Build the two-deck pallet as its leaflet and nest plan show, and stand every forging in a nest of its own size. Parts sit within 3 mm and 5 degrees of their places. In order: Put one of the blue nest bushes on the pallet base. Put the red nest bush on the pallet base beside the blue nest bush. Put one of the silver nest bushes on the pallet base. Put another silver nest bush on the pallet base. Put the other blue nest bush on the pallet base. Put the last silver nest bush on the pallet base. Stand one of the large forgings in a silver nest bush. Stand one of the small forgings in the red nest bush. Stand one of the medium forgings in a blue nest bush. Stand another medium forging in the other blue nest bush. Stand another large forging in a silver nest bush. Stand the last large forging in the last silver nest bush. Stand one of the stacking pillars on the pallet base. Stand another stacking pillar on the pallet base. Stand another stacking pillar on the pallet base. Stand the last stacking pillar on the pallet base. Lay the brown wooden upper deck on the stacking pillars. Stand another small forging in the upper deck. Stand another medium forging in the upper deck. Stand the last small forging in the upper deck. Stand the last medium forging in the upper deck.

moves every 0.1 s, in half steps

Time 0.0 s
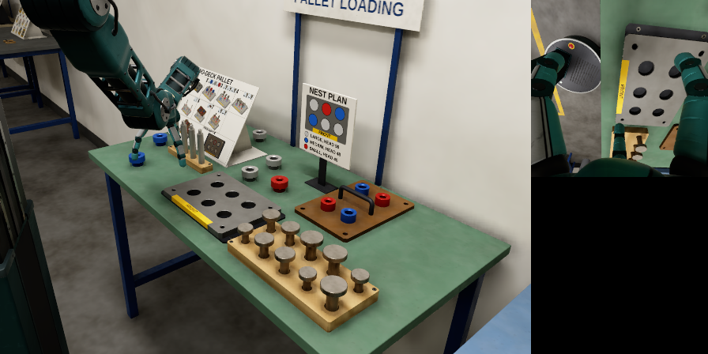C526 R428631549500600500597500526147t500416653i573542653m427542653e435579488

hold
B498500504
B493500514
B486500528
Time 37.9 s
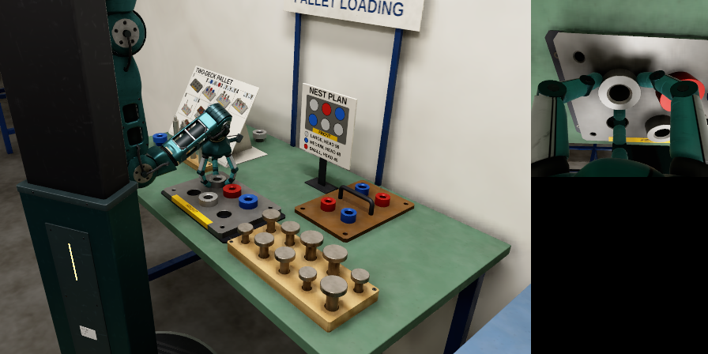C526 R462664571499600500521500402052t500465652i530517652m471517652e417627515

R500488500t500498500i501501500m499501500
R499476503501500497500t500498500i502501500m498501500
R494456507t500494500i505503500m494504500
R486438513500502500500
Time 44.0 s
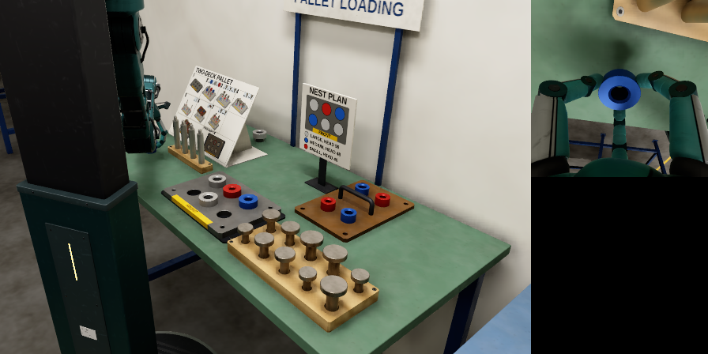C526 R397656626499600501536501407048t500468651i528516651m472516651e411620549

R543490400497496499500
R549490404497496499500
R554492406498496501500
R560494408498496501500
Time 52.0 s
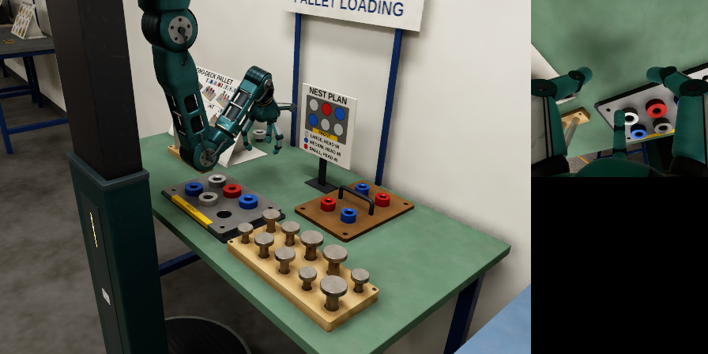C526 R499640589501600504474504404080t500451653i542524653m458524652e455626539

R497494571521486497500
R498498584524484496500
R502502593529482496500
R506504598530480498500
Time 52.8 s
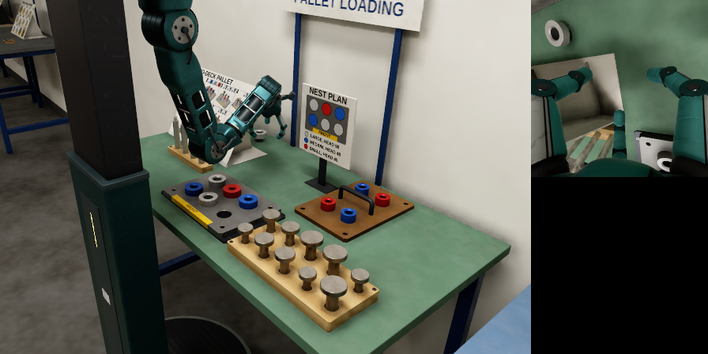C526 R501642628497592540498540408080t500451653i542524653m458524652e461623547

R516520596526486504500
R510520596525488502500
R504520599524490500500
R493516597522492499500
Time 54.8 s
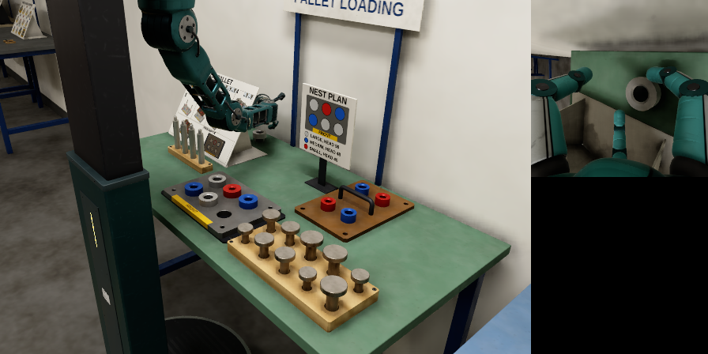C526 R493654682488570571511572431080t500451653i542524653m458524652e469610573

R502534499
R502532499
R500526500
R500518500
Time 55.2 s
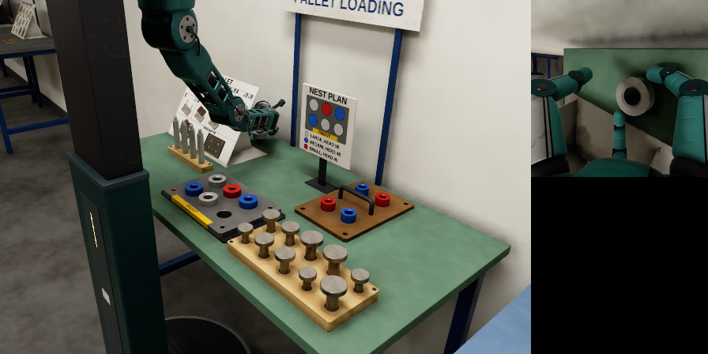C526 R493660682488570571512572431080t500451653i542524653m458524652e471607576

R500512500
hold
R500502500
hold
hold
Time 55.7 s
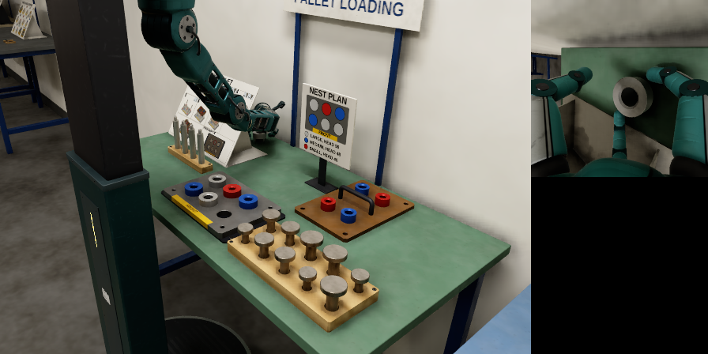C526 R493661682488570571512572431080t500451653i542524653m458524652e472606577

Rt500503500i498499500m502499501
Rt500509500i493496500m507496501
Rt500512500i490494500m510494500
Rt500503499i496497499m504498499
Rt500511497i485492496m514492496
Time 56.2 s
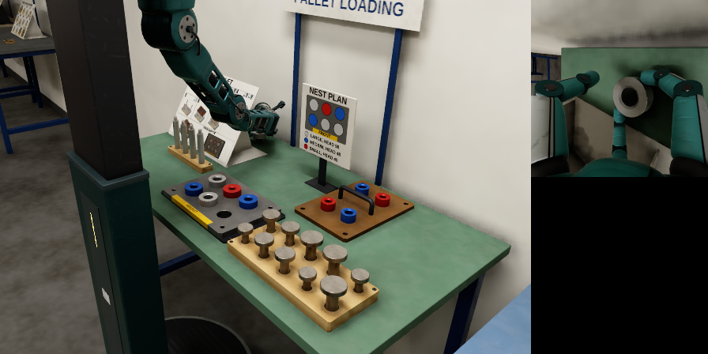C526 R493661682488570571512572431062t500461653i535520653m466520652e472606577

Rt500502499i497498499m502499499
Rt500511498i487492497m513492497
Rt500515495i477487491m523486491
Rt500517494i474485489m527485489
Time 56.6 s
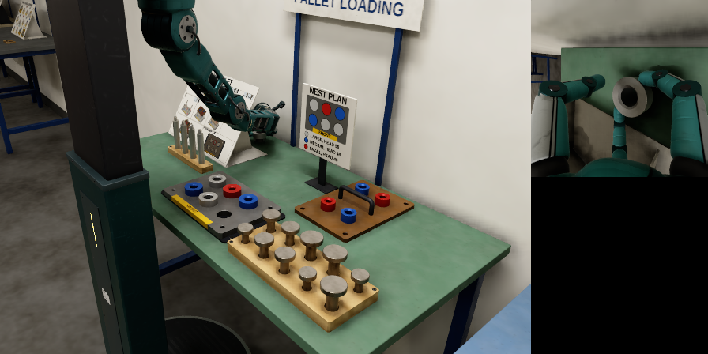C526 R493661682488570571512572431051t500473649i533519652m468519652e472606577

Rt500491504i498499501m501499501
R499496498t500485506
R501490493m502499501
R503484483501500502500i496498500m504498500
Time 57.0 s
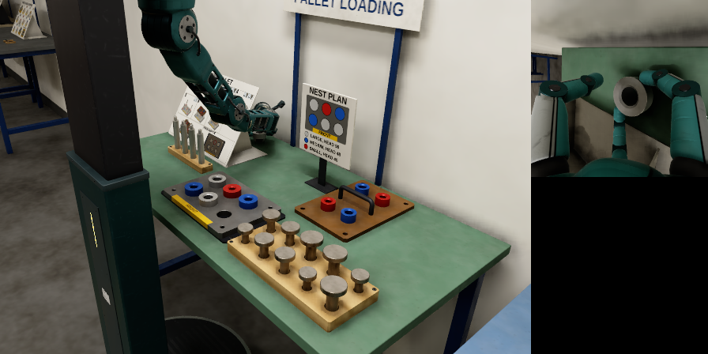C526 R493660681488570571512572431058t500465653i534520653m466520653e471608576

R507478466501502502500i495497499
R510474448502502504500m505497499
R513472426500502504500i494497499
R516472412500502504500i494497498m506496498
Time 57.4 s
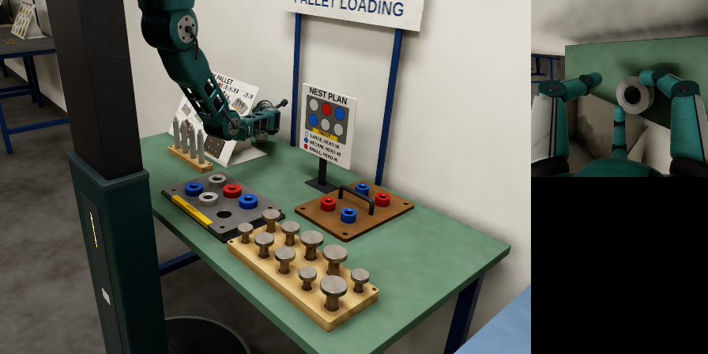C526 R495655671487569571509572431058t500465653i533519653m466519654e467616564

R518470407500502504500i494496498
R515470406501504506500i493496498m507496498
R513470407502504505500m507496498
R509468406502506504500i492496498m508496498
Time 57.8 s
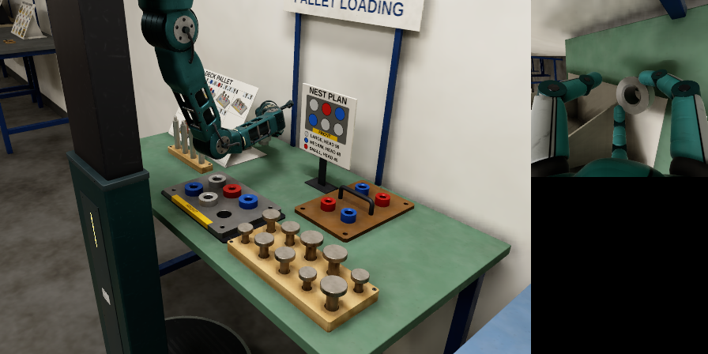C526 R499649650487568572505573432058t500465653i533519653m467519653e462623549

R504466406499508503500
R500466406498510501500i492495498m508495498
R497468405500516500500i491495497m509495497
R499472404501520497500
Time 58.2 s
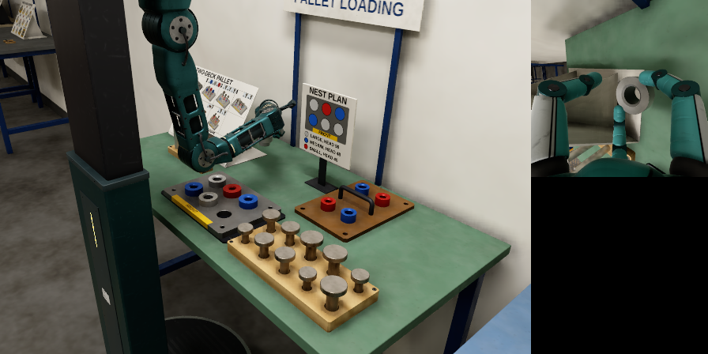C526 R500642630493569572498572431058t500465653i533519653m467519653e452627536

R508478405499524494500i490494497m509495497
R518486409499526492500m510494497
R522498427497524493500
R519506450498518495500
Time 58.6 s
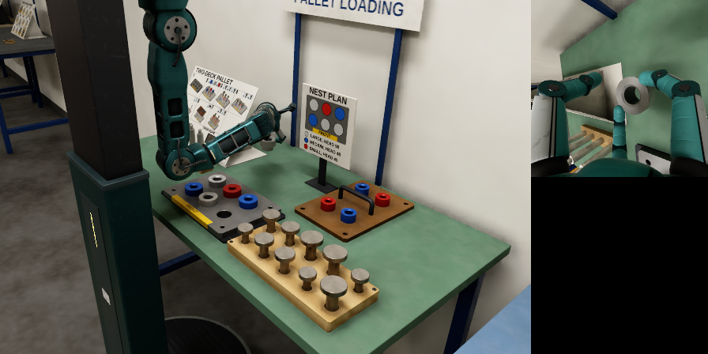C526 R503639611509569572489572432057t500465653i533519653m467519653e439627527

R513506475i489494497m511494497
hold
Ri488493497m512493497
hold
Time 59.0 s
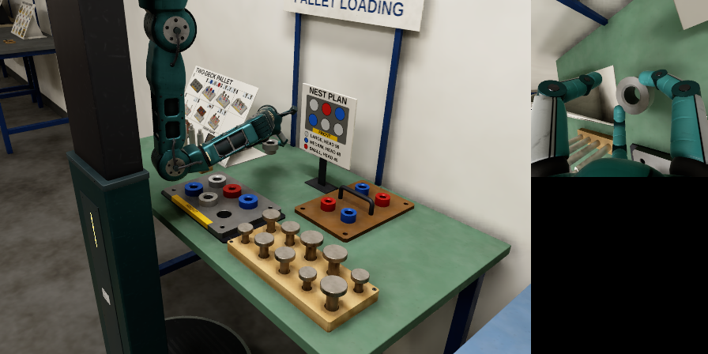C526 R505640608513569571487572432057t500465653i533519653m467519653e437627526

hold
Ri487493496m512493496 B499500500
Rm513493496 B491500502
B477500505
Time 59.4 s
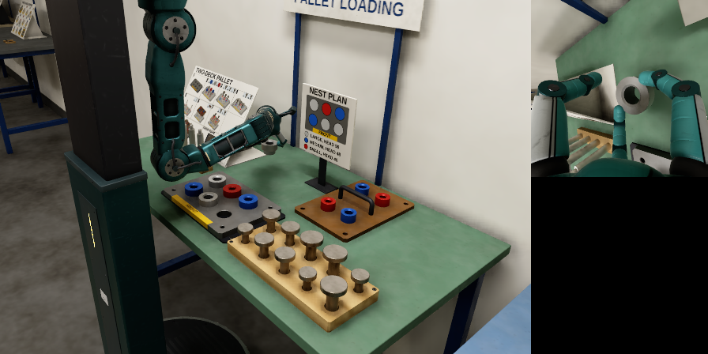C526 R503641607512570571488572431057t500465653i533519653m467519653e436627525

Ri486492496m513492496 B462500508
B451500510
Rm514492496 B446500511
B448500512
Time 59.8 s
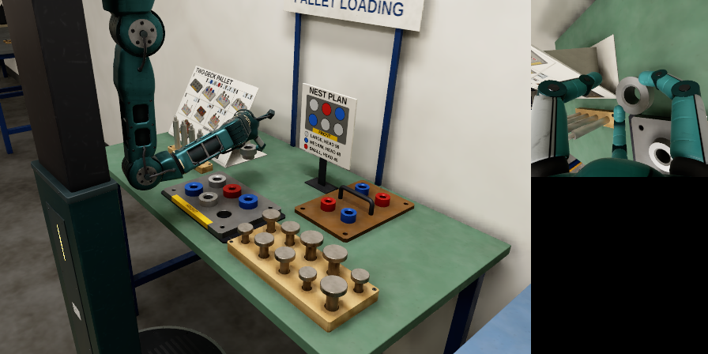C526 R484640594510569571490572431057t500465653i533519653m467519653e422627513

Ri485491496 B456500510
Rm515491496 B470500507
Ri485491495m515491495 B486500504
hold
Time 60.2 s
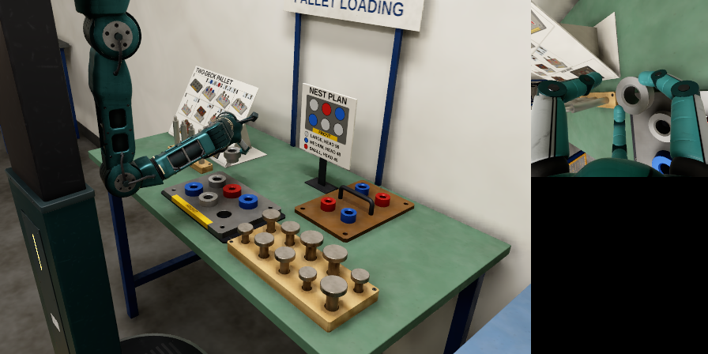C526 R474640588509569572491572431057t500465653i532519653m467519653e411627504

Ri484491495m516491495
hold
hold
Rm517490495
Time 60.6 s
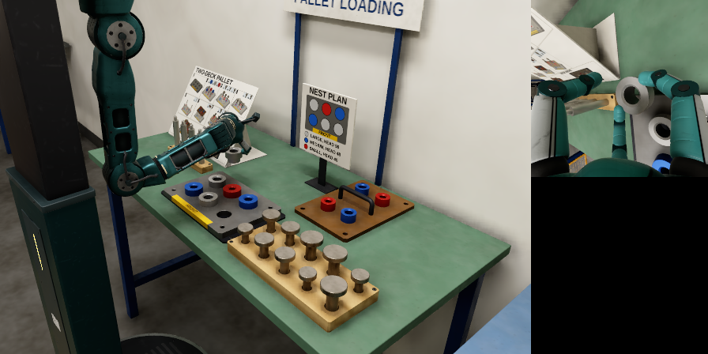C526 R475640589509569571491572431057t500465653i532519653m467519653e412627504

Ri483490495
Ri483490494m517490494
hold
Rm518490494
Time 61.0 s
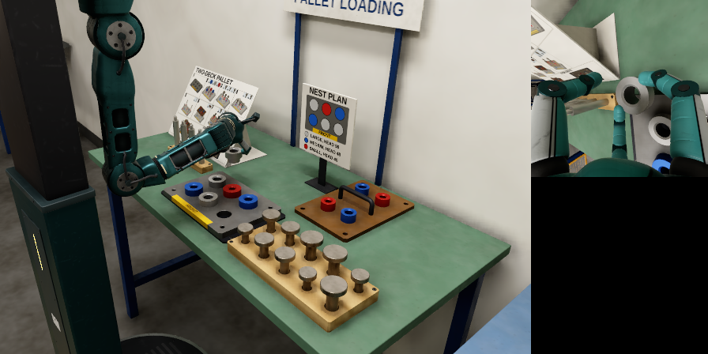C526 R475640589509569571491572431057t500465653i532519653m467519653e412627504

Ri482490494
hold
R499494487m519489494
R499492474500502500500i482489493
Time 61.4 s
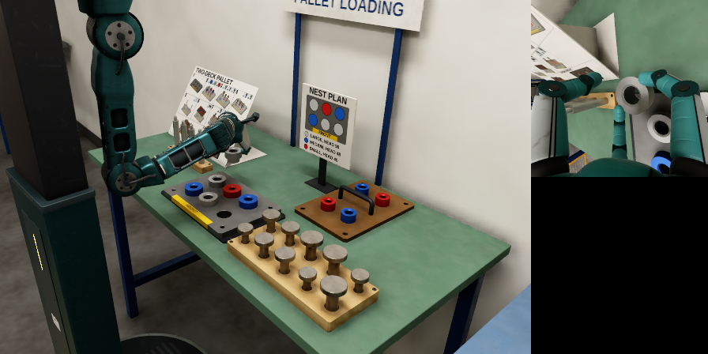C526 R475640587509569571491572431057t500465653i532519653m468519653e411627504

R499496452500504500500
R496504432500506500500i481489493m519489493
R495508415500508500500
R493512407500508500500i481489493m520489493
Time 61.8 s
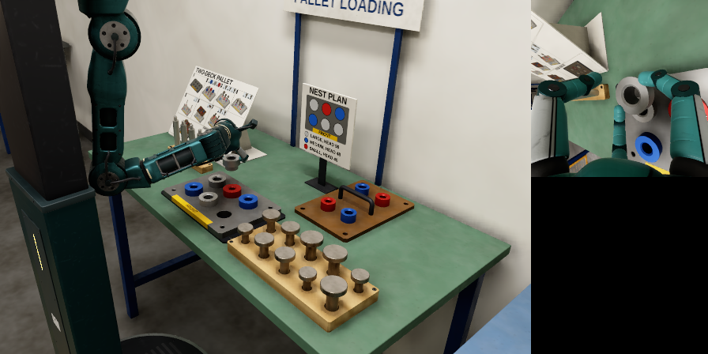C526 R474641572512569571488572432057t500465653i532519653m467519653e403626503

R496514403498508501500
R496514403498508501500m520488493
R496514403498508501500i480489493
R496514401498508501500
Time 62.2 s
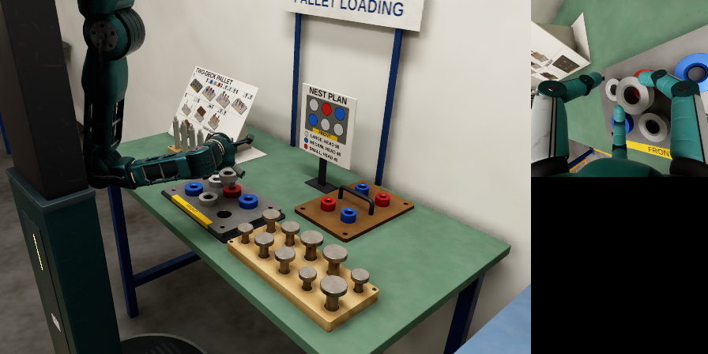C526 R474643551517569570484572433056t500465653i532519653m468519653e396625510

R496516401498508501500i480488492m521488492
R496518403498508501500
R496524417498506501500
R497530434498504501500i479488492m522487492
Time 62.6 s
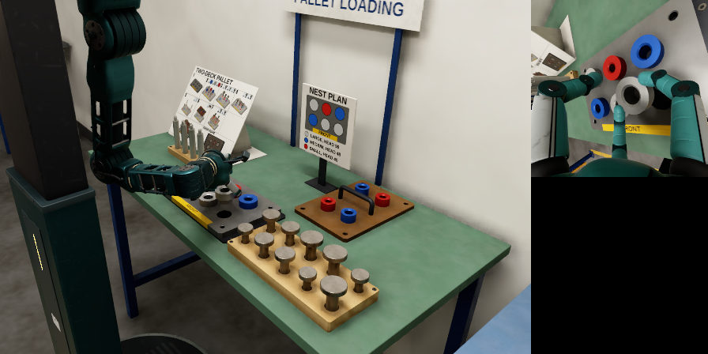C526 R473648532521569569480573434056t500465653i532519653m468519653e401625517

R498532457
R500530480
R499520494498500501500
R499508498m523487491
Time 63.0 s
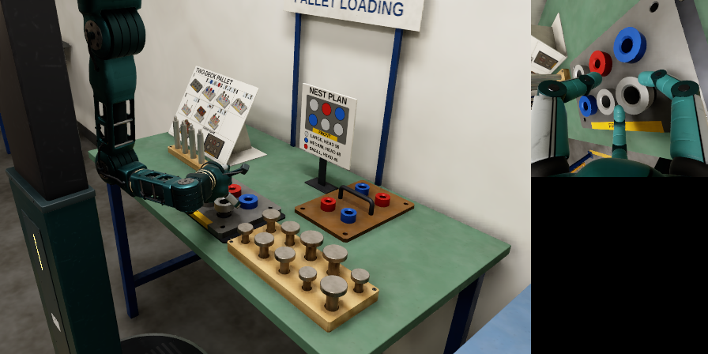C526 R473653528521569569479572434056t500465653i532519653m468519653e404626517

Ri478488492
hold
hold
R501500497496500502500i478487491m523486491
R501502497495500502500m524486490
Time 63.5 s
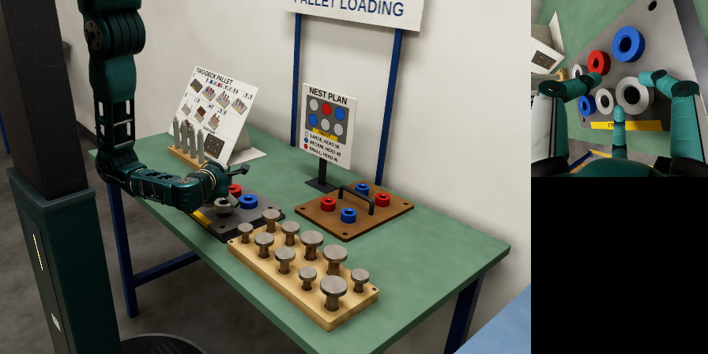C526 R473653528521571568479571433056t500465653i532519653m468519653e404626517

R501504497
R501506497498500501500
R499508498i477487491
R500510500
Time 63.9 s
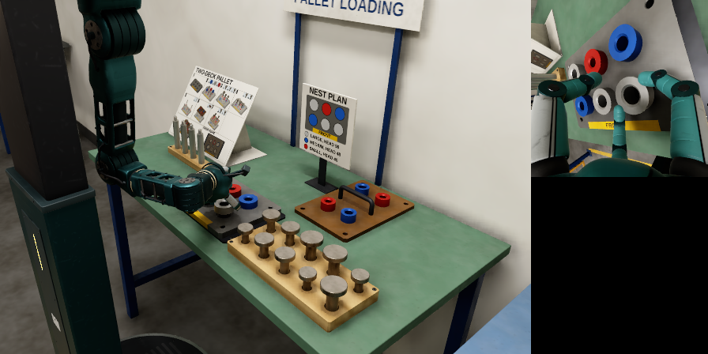C526 R473655527520572567479570432056t500465653i532519652m468519653e405626516

R500514500m525486490
R500516500
R500514500i476486491
R502510499
